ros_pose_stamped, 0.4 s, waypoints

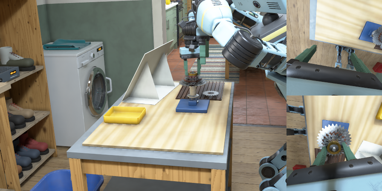R 473 -18 192, -1 0 -100, 94 35 -1, 50. L 383 283 330, -1 0 -100, 0 -100 0, 110. Base. Camera 232 1712 640, 26 -92 -30, -96 -26 -5
right_pose: {position: {x: 0.4726, y: -0.0183, z: 0.1924}, orientation: {x: -0.569, y: -0.822, z: 0.003, w: 0.003}}
right_gripper: {position: 0.0497}
left_pose: {position: {x: 0.3833, y: 0.2831, z: 0.3296}, orientation: {x: 1.000, y: 0.001, z: -0.004, w: 0.001}}
left_gripper: {position: 0.1100}
base: {forward: 0.0000, left: 0.0000, turn_left: 0.000}

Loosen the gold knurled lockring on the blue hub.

right_pose: {position: {x: 0.4716, y: -0.0180, z: 0.1937}, orientation: {x: -0.569, y: -0.822, z: 0.003, w: 0.003}}
right_gripper: {position: 0.0317}
left_pose: {position: {x: 0.3833, y: 0.2831, z: 0.3294}, orientation: {x: 1.000, y: 0.001, z: -0.003, w: 0.001}}
base: {forward: -0.0002, left: -0.0002, turn_left: 0.000}
